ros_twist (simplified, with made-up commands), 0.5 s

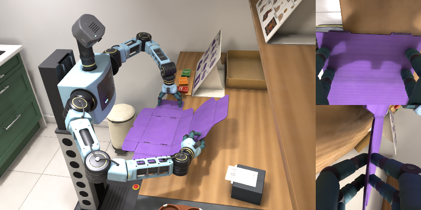R 557 -139 969, 22 95 -22, -68 31 67, 0, tips 19 -5 129, 19 9 130, -19 6 130, -19 -7 131. L 375 248 875, 0 0 -100, 100 -2 0, 106, tips 18 60 131, 19 -62 131, -19 -62 131, -19 60 131. Base. Camera 616 -1113 1838, -18 80 -58, 98 18 -6

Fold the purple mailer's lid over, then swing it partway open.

right_twist: {linear: {x: -0.081, y: 0.000, z: 0.047}, angular: {x: 0.12, y: -0.65, z: 0.22}}
right_gripper: {position: 0.000}
right_thumb: {thumb_x: 0.000, thumb_y: 0.000, thumb_z: 0.000}
right_index: {index_x: 0.000, index_y: -0.002, index_z: -0.001}
right_middle: {middle_x: 0.000, middle_y: 0.000, middle_z: 0.000}
right_ring: {ring_x: 0.000, ring_y: 0.000, ring_z: 0.000}
left_twist: {linear: {x: 0.000, y: 0.000, z: 0.000}, angular: {x: 0.00, y: 0.00, z: 0.00}}
left_gripper: {position: 0.090}
left_thumb: {thumb_x: 0.000, thumb_y: -0.002, thumb_z: -0.001}
left_index: {index_x: 0.000, index_y: 0.007, index_z: -0.001}
left_middle: {middle_x: 0.000, middle_y: 0.004, middle_z: 0.000}
left_ring: {ring_x: 0.000, ring_y: 0.000, ring_z: 0.000}
cmd_vel: {linear: {x: 0.000, y: 0.000}, angular: {z: 0.000}}
